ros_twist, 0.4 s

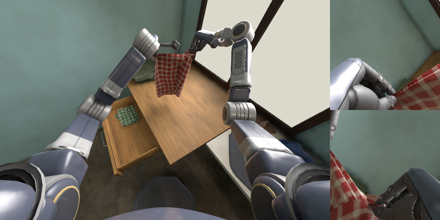R 738 -151 1133, 39 32 -86, 67 55 51, 0, tips 19 40 124, 22 53 127, 3 43 124, -13 47 121, -27 49 110. L 701 53 1133, 50 2 -86, -86 -3 -50, 0, tips 21 -41 124, 24 -53 126, 5 -40 120, -10 -43 56, -22 -42 51. Base. Head 0 52. Camera 110 -1 1408, 61 0 -79, 0 -100 0

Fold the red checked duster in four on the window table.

right_twist: {linear: {x: -0.003, y: 0.000, z: -0.001}, angular: {x: 0.00, y: 0.00, z: 0.00}}
right_gripper: {position: 0.000}
right_thumb: {thumb_x: 0.000, thumb_y: 0.000, thumb_z: 0.000}
right_index: {index_x: 0.000, index_y: 0.000, index_z: 0.000}
right_middle: {middle_x: 0.000, middle_y: 0.000, middle_z: 0.000}
right_ring: {ring_x: 0.000, ring_y: 0.000, ring_z: 0.000}
right_little: {little_x: 0.000, little_y: 0.000, little_z: 0.000}
left_twist: {linear: {x: -0.003, y: 0.001, z: 0.000}, angular: {x: 0.00, y: 0.01, z: -0.01}}
left_gripper: {position: 0.000}
left_thumb: {thumb_x: 0.000, thumb_y: 0.000, thumb_z: 0.000}
left_index: {index_x: 0.000, index_y: 0.004, index_z: -0.001}
left_middle: {middle_x: 0.000, middle_y: 0.000, middle_z: 0.000}
left_ring: {ring_x: 0.000, ring_y: 0.000, ring_z: 0.000}
left_little: {little_x: 0.000, little_y: 0.000, little_z: 0.000}
cmd_vel: {linear: {x: 0.000, y: 0.000}, angular: {z: 0.000}}
head: {pan: 0.00, tilt: 0.00}
